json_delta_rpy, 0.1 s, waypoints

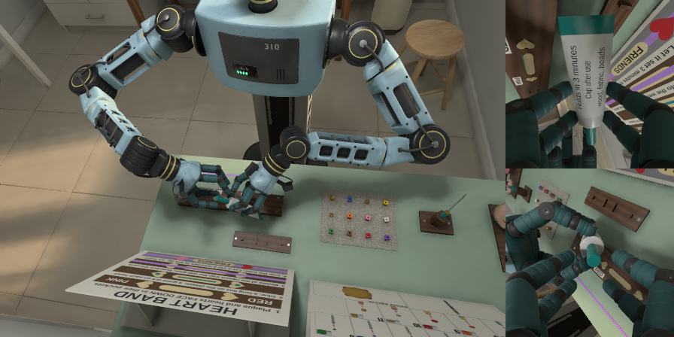R 414 -47 130, -7 70 -71, 52 -58 -63, 38, tips 18 -23 131, 19 31 130, -19 22 131, -19 -23 131. L 424 0 103, 55 -56 -61, 83 43 35, 31, tips 19 23 131, 19 -24 132, -19 -20 131, -19 21 131. Base. Camera 726 203 862, -46 -22 -86, -26 96 -10

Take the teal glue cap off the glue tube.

{"right": {"position": {"x": -2.4, "y": 1.4, "z": 2.0}, "rotation": {"roll": -1.5, "pitch": 7.0, "yaw": -7.1}, "grip": 0.28, "thumb": {"thumb_x": 0.0, "thumb_y": -0.2, "thumb_z": 0.0}, "index": {"index_x": 0.0, "index_y": -6.7, "index_z": 1.3}, "middle": {"middle_x": 0.0, "middle_y": 0.6, "middle_z": -0.1}, "ring": {"ring_x": 0.0, "ring_y": -0.6, "ring_z": -0.8}}, "left": {"position": {"x": 0.3, "y": -1.0, "z": 0.7}, "rotation": {"roll": 0.5, "pitch": 0.2, "yaw": 0.0}, "grip": 0.14, "thumb": {"thumb_x": 0.0, "thumb_y": -9.4, "thumb_z": -2.6}, "index": {"index_x": 0.0, "index_y": 15.5, "index_z": -5.2}, "middle": {"middle_x": 0.0, "middle_y": 10.1, "middle_z": -3.1}, "ring": {"ring_x": 0.0, "ring_y": -14.0, "ring_z": -5.0}}, "base": {"forward": 0.5, "left": 0.0, "turn_left": -0.1}}
